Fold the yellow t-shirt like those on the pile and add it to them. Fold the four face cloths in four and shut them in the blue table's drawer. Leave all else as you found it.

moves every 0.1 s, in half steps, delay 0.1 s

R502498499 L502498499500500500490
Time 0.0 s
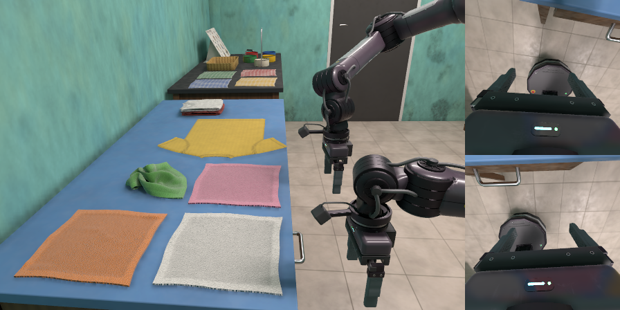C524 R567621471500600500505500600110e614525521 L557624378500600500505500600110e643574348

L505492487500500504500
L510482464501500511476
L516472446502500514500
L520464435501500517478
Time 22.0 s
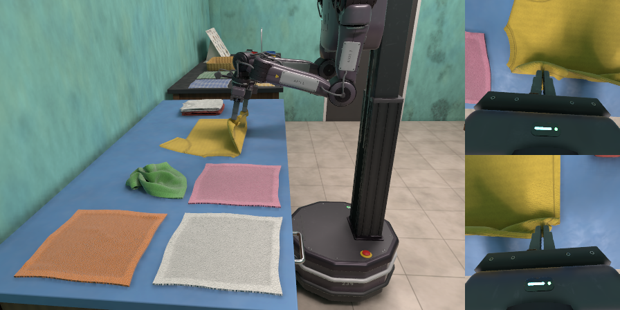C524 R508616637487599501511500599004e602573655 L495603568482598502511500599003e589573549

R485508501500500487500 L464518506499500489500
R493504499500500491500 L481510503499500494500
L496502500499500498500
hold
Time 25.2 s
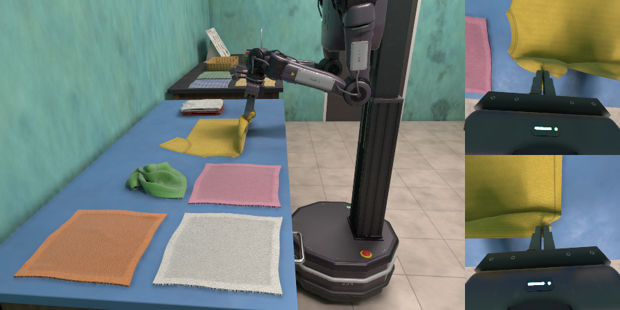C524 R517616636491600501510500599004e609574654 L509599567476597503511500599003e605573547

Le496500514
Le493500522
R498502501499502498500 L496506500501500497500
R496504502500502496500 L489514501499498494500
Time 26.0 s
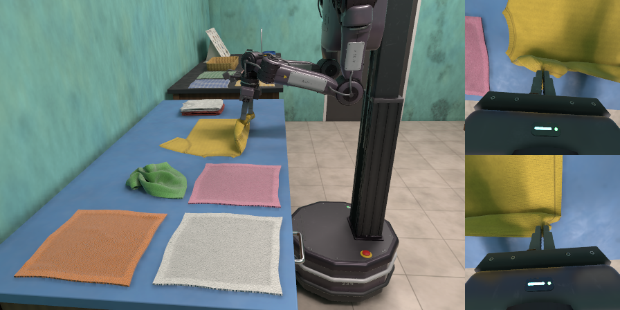C524 R515619636497600501511500599004e604574652 L504604567484599502510500599003e595573551

R489510501497500490500 L471528502499500485500
R488510502498500492500 L469532501499500485500e441492513
R489512501500500491500 L467532502499500485500e437488513
R489510501499500489500 L466532505499500485500
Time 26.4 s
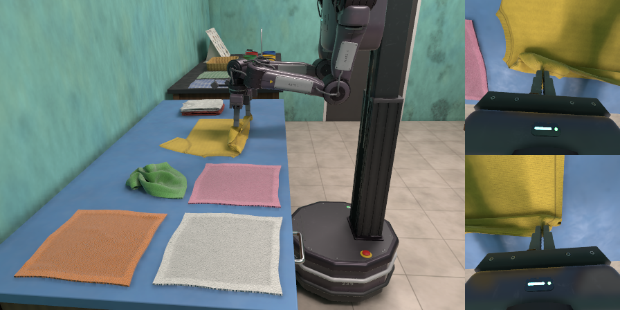C524 R512621636504600500511500599004e598573649 L497611568496600500510500599003e583572554

R490510503499500489500 L466532505499500485500
R489510501500500491500 L468530504499500485500
R489510501500500491500 L470528503499500485500
R489510501500500491500 L470528503497500486500
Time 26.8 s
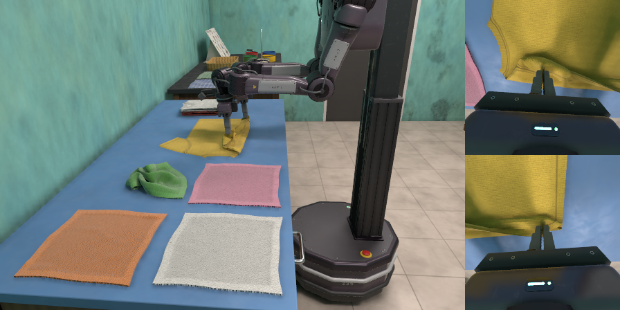C524 R509624637512599499511500599004e592572648 L490618569509600499510500599003e570568553

R490508503500500491500 L471526502498500488500
R492506502498500492500 L476522502499500489500
R494506501499500494500 L479520502499500489500
R496506500500500496500 L481516503500500491500
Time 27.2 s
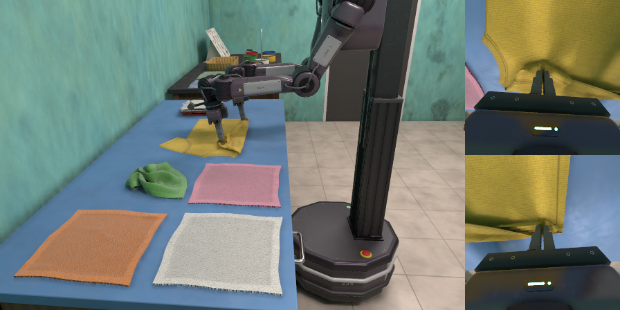C524 R507626637518598498511500599004e586570647 L483624569519598498511500599003e558562552

R496502500500500496500 L488510499500500496500
hold
R503500501
hold
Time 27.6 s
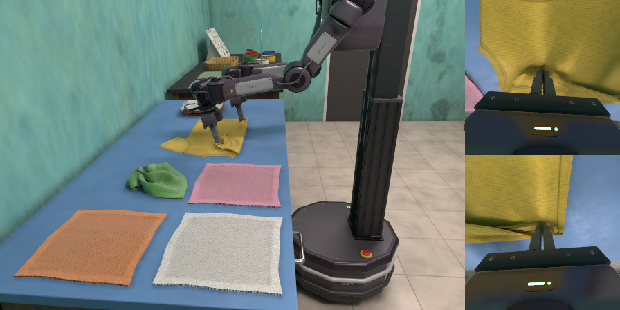C524 R506627637521598498511500599004e585570647 L481626569522597497510500599003e555560552

hold
hold
L503498501
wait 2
R492498502
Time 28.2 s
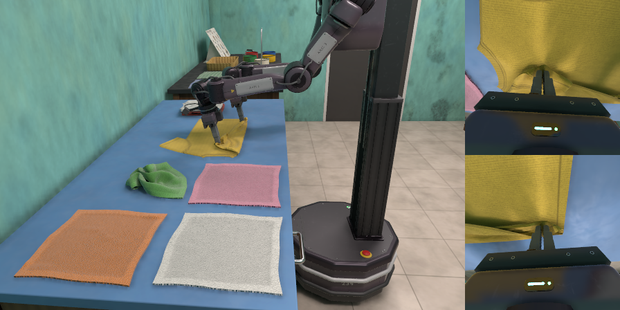C524 R506627637521598498511500599004e585570647 L481626569522597498510500599003e555560552

R480496506 L500498500
R472496508 L496498502
R472498506 L496498500
R474496507 L497498499
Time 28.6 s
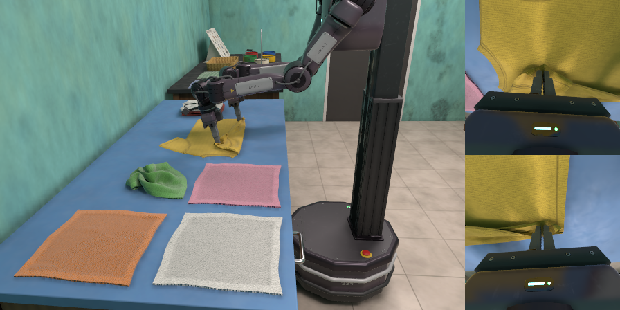C524 R501626638521598498511500599004e579568648 L480626570522597498510500599003e554560552

R480496506
R488496504 L500496500
hold
hold
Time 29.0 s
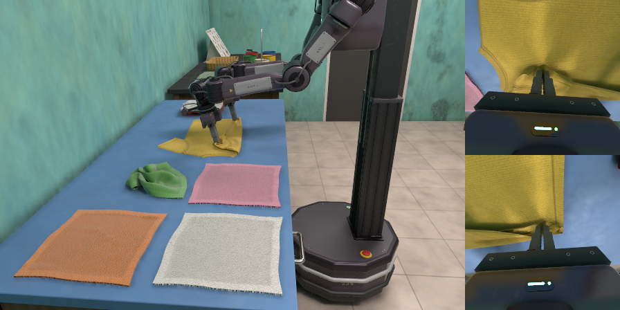C524 R497626639521598498511500599004e576566648 L479626569522597498510500599003e553559552

hold
hold
hold
R504498498
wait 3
R499500503500500500504 L500500500500500500505
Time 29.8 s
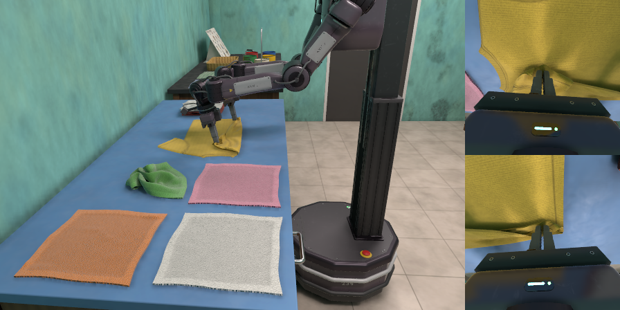C524 R498626639521598498511500599004e576566648 L479626569522597498510500599003e553559552

R496500502500500500508 L497500499500500500509
R495498503 L495498498
R495498503500500500514 L495498498500500500515
R495498503 L495498498
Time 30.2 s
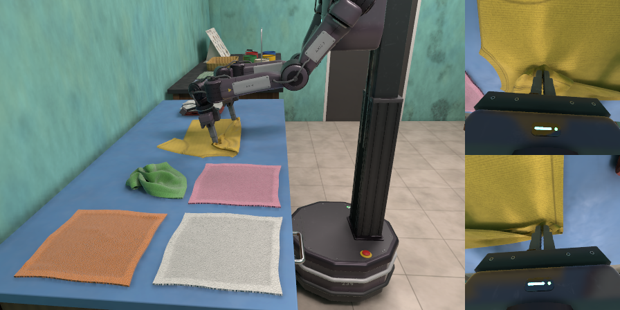C524 R496626640521598498511500599018e575566648 L478626569522597498510500599013e552558551

R496498502501500502506 L497498499500500500511
R496498502 L497496499
R496498502500500500506 L495496498500500500506
R495498503 L495498498
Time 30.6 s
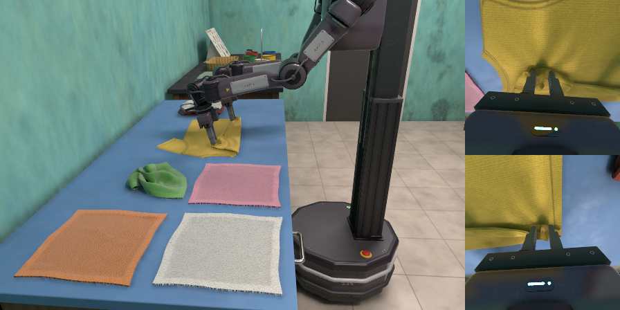C524 R495626640521598498511499599030e573565649 L476626569523597498510500599030e550557551

R492496502499500503500 L495496498501500502500
R488488502500500509500 L491486496500500509500
R482478505500500513500 L488476495501500515500
R477468508501500520500 L481468494501500520500
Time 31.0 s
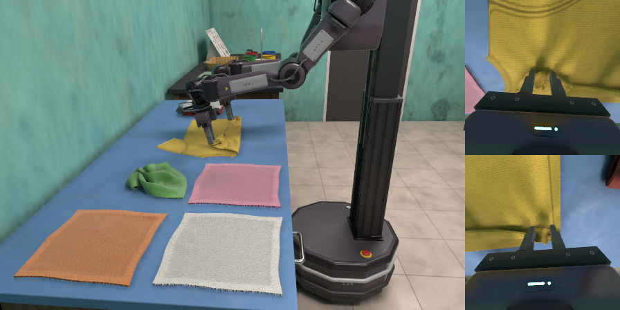C524 R492624641516599498511500599030e573565649 L474624568517599498510500599030e551558550

R469462510503500523504 L476464493503500523504
R464460508503500526500 L473460492503500528500
R462460509503500526505 L473458492503500528505
R465460510503500526500 L474458494503502526500
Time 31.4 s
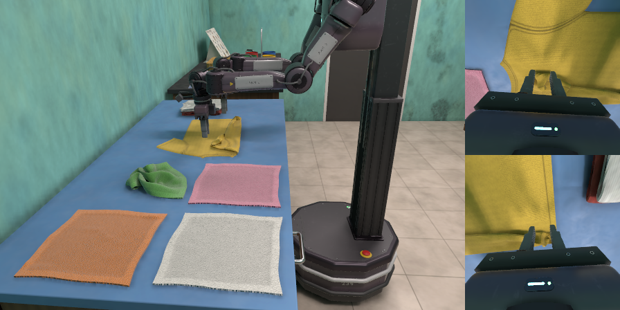C524 R484615643497600500511500599035e575566652 L468615567497600500510500599030e556562548

R466460509503500526500 L474460494503500526506
R472466506502500521500 L478466493502500521500
R479472507502500517500 L484472495502500517500
R487484505501500511500 L490484499501500511500
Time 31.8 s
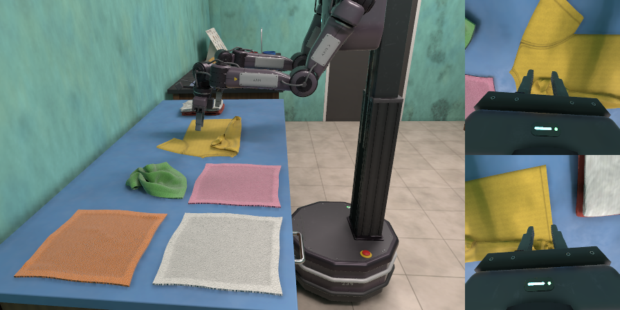C524 R477608644481598502511500599035e576567655 L462608565481598502511500599036e559564546

R496494502
hold
hold
hold
B506500500
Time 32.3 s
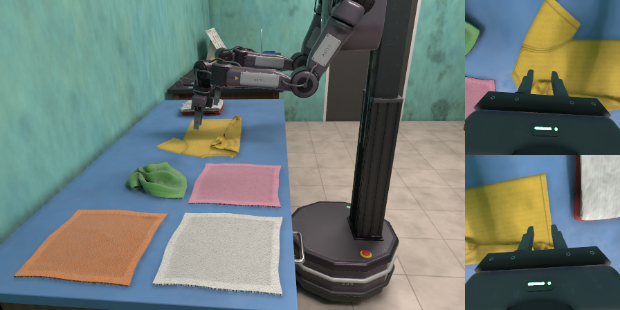C524 R476607645479598502511500599035e576567655 L462608565479598502511500599036e559564545

B515500500
B526500500
B534500500
B540500500
